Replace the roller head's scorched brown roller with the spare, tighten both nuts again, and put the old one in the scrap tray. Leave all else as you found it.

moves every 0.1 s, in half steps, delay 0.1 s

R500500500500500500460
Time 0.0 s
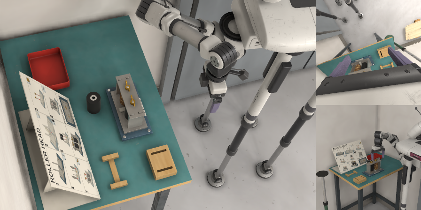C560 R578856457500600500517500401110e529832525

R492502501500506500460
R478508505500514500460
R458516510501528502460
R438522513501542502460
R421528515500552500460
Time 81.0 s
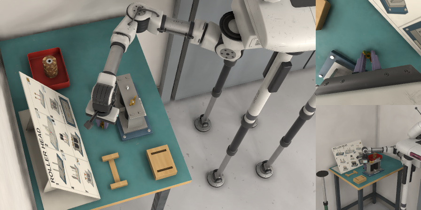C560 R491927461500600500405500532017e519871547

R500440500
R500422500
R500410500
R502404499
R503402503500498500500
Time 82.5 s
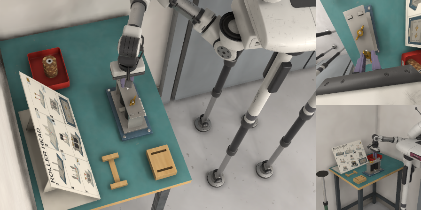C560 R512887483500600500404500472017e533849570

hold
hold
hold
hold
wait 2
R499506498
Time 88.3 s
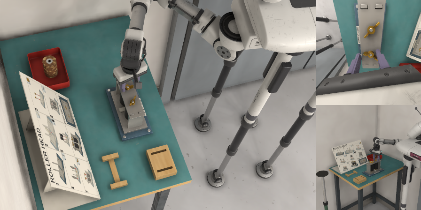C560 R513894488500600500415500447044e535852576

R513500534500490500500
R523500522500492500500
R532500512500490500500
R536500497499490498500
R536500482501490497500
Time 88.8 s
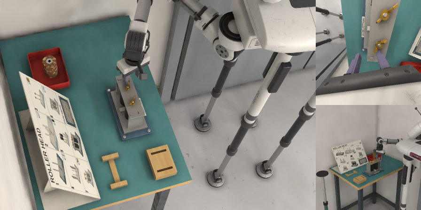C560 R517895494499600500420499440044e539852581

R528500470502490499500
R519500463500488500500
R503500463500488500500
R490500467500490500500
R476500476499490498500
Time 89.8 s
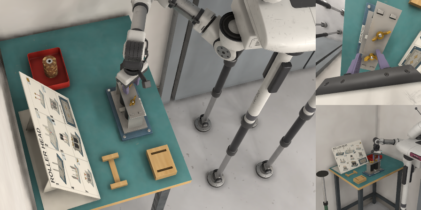C560 R515894485501600500433500426043e533853572

R494504496501500502460
R499502498500500500470
hold
R499500498500508500500
R499500498500550500500
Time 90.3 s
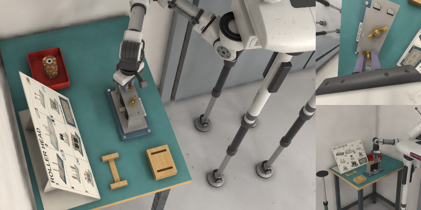C560 R512895485500600500434500425017e532853572

R499500498500592500500
R499500498500612500500
R499500498501616502500
R499500498501618502500e507482501
R499500498501618502500e504490500
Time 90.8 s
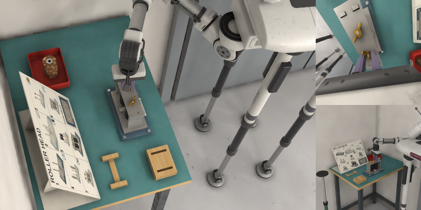C560 R512895484500600500400500494017e536845572

R499500498501612502500e500500500
R499500498501606502500e502496499
R499500498501594502500e499498498
R499500498501582502500e497504499
R499500498501566502500
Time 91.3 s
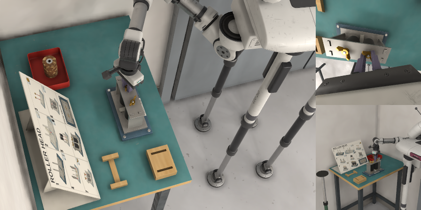C560 R512895484501600500441501581017e536845572

R499500498501552502500
R499500498501532502500
R499500498500514500500
hold
hold
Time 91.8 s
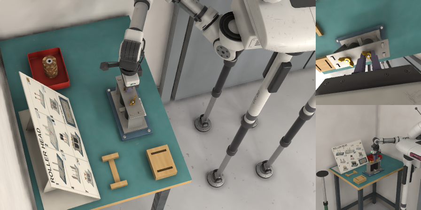C560 R512895484500600500473500596017e537843572

R499500498500506500517
hold
R499500498500504500500
hold
hold
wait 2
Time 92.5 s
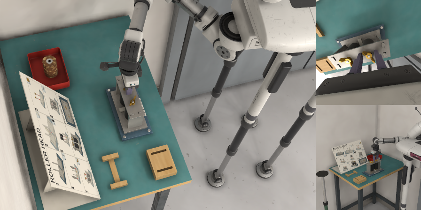C560 R512895484500600500475500597034e536843572

hold
R500484500
R501464502
R503442501
R507424501500500500540
R525418506500500500540e517470499
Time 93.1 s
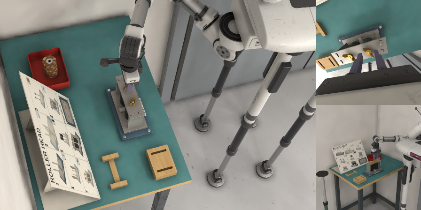C560 R513886484500600500475500597034e539838571

R543418513500500500540e521474508
R551426517502500499540e510492508
R549436517502500499540e505498506
R539452513500500500540e508494507
R528468509499500498540
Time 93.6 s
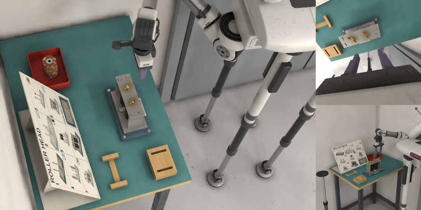C560 R523867488500600500475500597061e542835573

R515484504501500497536
R503496501
R499500498500500500500
R500500500
hold
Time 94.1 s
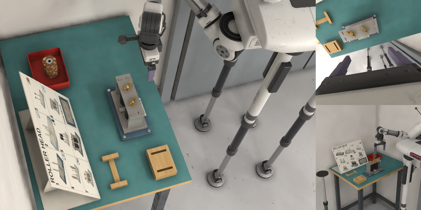C560 R527863489500600500475500597110e543833573

hold
hold
hold
hold
hold
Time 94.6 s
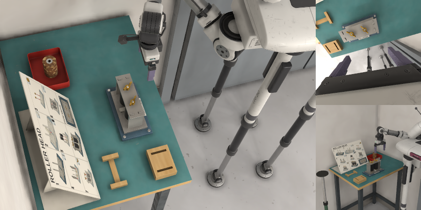C560 R527863489500600500475500597110e543833573

hold
hold
hold
hold
hold
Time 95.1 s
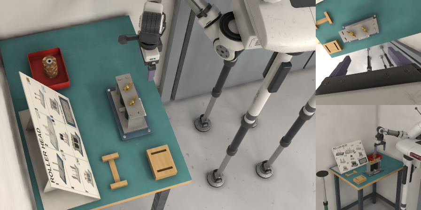C560 R527863489500600500475500597110e543833573

done
